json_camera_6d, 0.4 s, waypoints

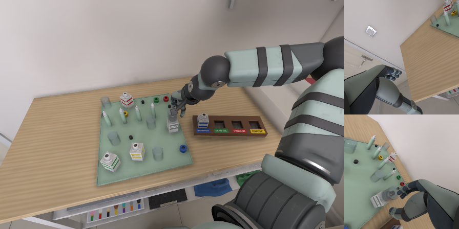R 25 -15 605, 2 66 75, -46 -66 59, 33, tips 13 16 105, 19 62 106, 5 62 105, -8 34 55. L -494 199 351, 0 66 75, 54 63 -56, 81, tips 13 10 103, 18 -89 104, 3 -89 105, -11 -90 102. Base. Head -33 48. Camera 598, 0 -66 -75
{"right": {"position": [0.025, -0.015, 0.605], "rotation": [-0.886, 0.357, -0.294, -0.463, -0.661, 0.591], "gripper": 0.033, "thumb": [0.013, 0.016, 0.105], "index": [0.019, 0.062, 0.106], "middle": [0.005, 0.062, 0.105], "ring": [-0.008, 0.034, 0.055]}, "left": {"position": [-0.494, 0.199, 0.351], "rotation": [0.840, -0.406, 0.361, 0.543, 0.628, -0.557], "gripper": 0.081, "thumb": [0.013, 0.010, 0.103], "index": [0.018, -0.089, 0.104], "middle": [0.003, -0.089, 0.105], "ring": [-0.011, -0.090, 0.102]}, "base": [0.000, 0.000, 0.000], "head": [-0.574, 0.845]}

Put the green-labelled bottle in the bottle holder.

{"right": {"position": [-0.106, 0.032, 0.561], "rotation": [-0.711, 0.532, -0.461, -0.704, -0.534, 0.469], "gripper": 0.033, "thumb": [0.013, 0.016, 0.105], "index": [0.019, 0.062, 0.105], "middle": [0.005, 0.062, 0.105], "ring": [-0.008, 0.034, 0.055]}, "left": {"position": [-0.494, 0.199, 0.350], "rotation": [0.840, -0.407, 0.360, 0.543, 0.628, -0.557], "gripper": 0.081, "thumb": [0.013, 0.010, 0.103], "index": [0.018, -0.089, 0.104], "middle": [0.003, -0.089, 0.105], "ring": [-0.011, -0.090, 0.102]}, "base": [0.000, 0.000, 0.000], "head": [-0.574, 0.845]}
